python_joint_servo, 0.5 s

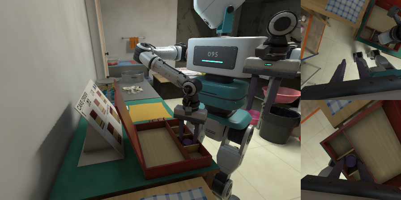R joints 95 5 -112 101 91 -68 78, 352 31 821, 0 0 -100, 31 -95 0, 51. L joints 99 66 -70 139 -65 105 -103, 270 240 1029, 0 0 -100, 0 -100 0, 40. Torso joints 346. Base. Camera 854 331 1260, -63 -68 -38, -73 69 -2
right.servo_j([1.666, 0.081, -1.953, 1.771, 1.595, -1.186, 1.354])
right.gripper.move(0.051)
left.servo_j([1.732, 1.153, -1.215, 2.432, -1.132, 1.838, -1.789])
left.gripper.move(0.040)
torso.move(0.346)
base.move(0.000, 0.000, 0.000)

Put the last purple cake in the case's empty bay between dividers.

right.servo_j([1.797, 0.292, -1.893, 1.956, 1.683, -1.256, 1.300])
right.gripper.move(0.057)
left.servo_j([1.732, 1.151, -1.215, 2.432, -1.132, 1.838, -1.788])
